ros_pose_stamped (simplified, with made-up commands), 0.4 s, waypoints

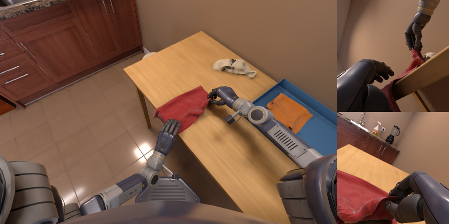R 510 -207 931, 36 34 -87, 81 34 47, 0, tips 20 46 122, 21 58 126, 4 51 124, -13 49 121, -27 51 109. L 383 -37 846, 78 -38 -49, -44 22 -87, 84, tips 15 3 124, 21 -96 126, 4 -97 125, -12 -97 122, -28 -98 106. Base. Head 0 60. Camera 99 -1 1521, 50 0 -87, 0 -100 0
right_pose: {position: {x: 0.5095, y: -0.2065, z: 0.9312}, orientation: {x: 0.518, y: 0.817, z: 0.246, w: 0.064}}
right_gripper: {position: 0.0000}
right_thumb: {thumb_x: 0.0204, thumb_y: 0.0456, thumb_z: 0.1223}
right_index: {index_x: 0.0213, index_y: 0.0579, index_z: 0.1263}
right_middle: {middle_x: 0.0039, middle_y: 0.0513, middle_z: 0.1241}
right_ring: {ring_x: -0.0127, ring_y: 0.0487, ring_z: 0.1213}
right_little: {little_x: -0.0272, little_y: 0.0508, little_z: 0.1092}
left_pose: {position: {x: 0.3834, y: -0.0375, z: 0.8462}, orientation: {x: -0.456, y: 0.733, z: -0.429, w: 0.267}}
left_gripper: {position: 0.0842}
left_thumb: {thumb_x: 0.0147, thumb_y: 0.0028, thumb_z: 0.1242}
left_index: {index_x: 0.0212, index_y: -0.0962, index_z: 0.1255}
left_middle: {middle_x: 0.0042, middle_y: -0.0966, middle_z: 0.1252}
left_ring: {ring_x: -0.0124, ring_y: -0.0969, ring_z: 0.1218}
left_little: {little_x: -0.0280, little_y: -0.0977, little_z: 0.1057}
base: {forward: 0.0000, left: 0.0000, turn_left: 0.000}
head: {pan: 0.000, tilt: 1.045}

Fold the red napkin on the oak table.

right_pose: {position: {x: 0.5093, y: -0.2065, z: 0.9314}, orientation: {x: 0.518, y: 0.817, z: 0.247, w: 0.064}}
right_thumb: {thumb_x: 0.0182, thumb_y: 0.0661, thumb_z: 0.1116}
right_index: {index_x: 0.0199, index_y: 0.0396, index_z: 0.1186}
right_middle: {middle_x: 0.0042, middle_y: 0.0475, middle_z: 0.1218}
right_little: {little_x: -0.0272, little_y: 0.0507, little_z: 0.1092}
left_pose: {position: {x: 0.3808, y: -0.0345, z: 0.8559}, orientation: {x: -0.454, y: 0.732, z: -0.430, w: 0.270}}
left_gripper: {position: 0.0685}
left_thumb: {thumb_x: 0.0153, thumb_y: -0.0069, thumb_z: 0.1248}
left_index: {index_x: 0.0212, index_y: -0.0906, index_z: 0.1260}
left_middle: {middle_x: 0.0042, middle_y: -0.0914, middle_z: 0.1252}
left_ring: {ring_x: -0.0124, ring_y: -0.0904, ring_z: 0.1218}
left_little: {little_x: -0.0277, little_y: -0.0923, little_z: 0.1080}
